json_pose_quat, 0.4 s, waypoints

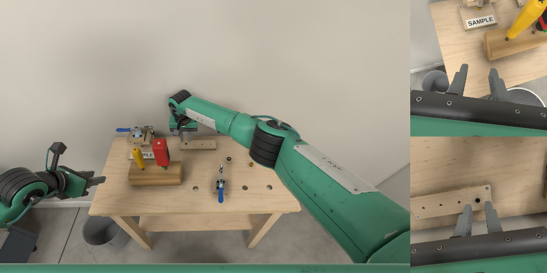R 688 87 47, 0 -1 -100, -2 100 -1, 22. L 441 348 159, 56 -25 -79, -41 -91 0, 36. Base. Head 0 50. Camera 132 3 732, 64 0 -77, 0 -100 0
{"right": {"position": [0.688, 0.087, 0.047], "rotation": [0.002, 0.009, -1.000, 0.004], "gripper": 0.022}, "left": {"position": [0.441, 0.348, 0.159], "rotation": [0.067, 0.926, -0.197, 0.315], "gripper": 0.036}, "base": [0.000, 0.000, 0.000], "head": [0.001, 0.874]}

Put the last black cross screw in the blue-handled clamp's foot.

{"right": {"position": [0.687, 0.087, 0.029], "rotation": [0.002, 0.009, -1.000, 0.003]}}
